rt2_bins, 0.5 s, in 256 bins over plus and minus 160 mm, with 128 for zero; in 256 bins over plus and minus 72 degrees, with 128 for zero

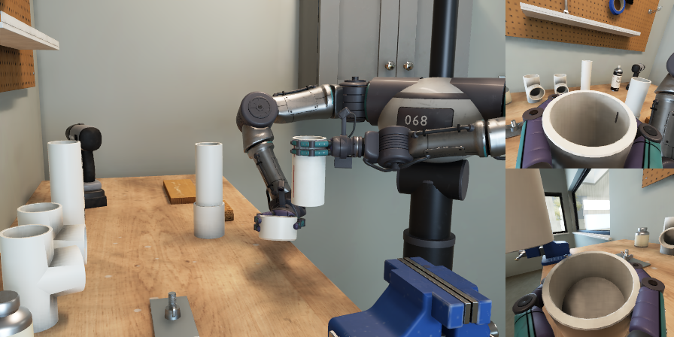R 394 -185 89, 93 36 6, 36 -93 0, 56, tips 0 -34 95, 8 33 96, -8 34 96. L 364 -165 234, 35 -94 0, -94 -35 0, 35, tips 0 25 94, 8 -21 95, -8 -21 95. Camera 1221 254 362, -85 -50 -18, -51 86 0

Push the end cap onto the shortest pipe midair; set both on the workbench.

0 127 128 128 128 127 128 127 128 128 128 128 128 128 128 128 128 139 91 113 128 128 128 196 128 128 128 128 128 128 128 128 128
